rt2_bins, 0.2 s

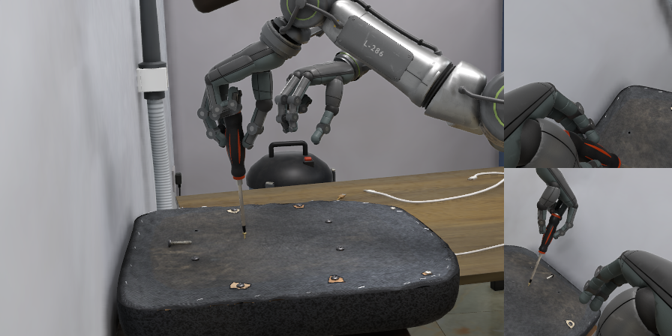R 828 -82 374, 27 41 -87, 70 54 47, 44, tips 18 24 148, 28 86 149, 8 86 149, -12 48 79, -26 47 71. L 908 178 415, 9 1 -100, -97 24 -9, 19, tips 16 -37 147, 28 -72 148, 7 -76 149, -11 -49 69, -25 -48 62. Camera 677 1450 672, 16 -96 -23, -99 -15 -4

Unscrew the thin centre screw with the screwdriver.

0 128 128 128 128 128 128 156 128 128 128 128 128 128 128 128 128 128 128 128 128 128 128 122 130 127 123 129 194 246 128 125 126 127 129 128 127 130 127 128 127 127 128 127 127
